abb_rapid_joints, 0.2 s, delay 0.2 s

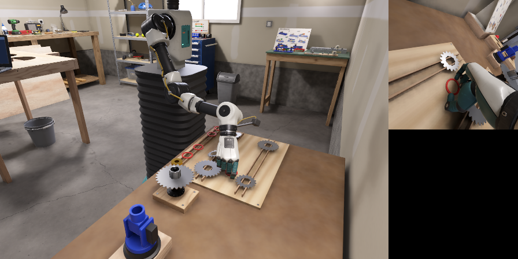R joints 31 15 59 -19 -69 62, 553 -455 785, 0 0 -100, 46 -89 0, 24, tips 16 19 107, 17 74 107, 6 44 67, -10 40 60, -21 40 54. Torso joints 359. Base. Camera 786 -1106 1300, -46 77 -44, 86 51 0
MoveAbsJ [30.6,15.0,58.9,-19.0,-68.7,61.5], vmax, fine, tool0;
g_MoveTo 24.3;
Set_thumb [16.4,19.4,106.6];
Set_index [16.9,73.7,106.8];
Set_middle [6.3,43.7,67.4];
Set_ring [-9.6,40.4,60.2];
Set_little [-21.3,40.4,54.2];
Set_torso [359.1];
Set_base [0.0,0.0,0.0];

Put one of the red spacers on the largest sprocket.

MoveAbsJ [30.5,15.2,60.2,-18.5,-69.8,61.0], vmax, fine, tool0;
g_MoveTo 9.3;
Set_thumb [16.9,23.3,105.7];
Set_index [17.5,70.0,106.1];
Set_middle [6.3,43.7,66.7];
Set_ring [-10.6,41.7,59.1];
Set_little [-20.9,40.8,53.4];
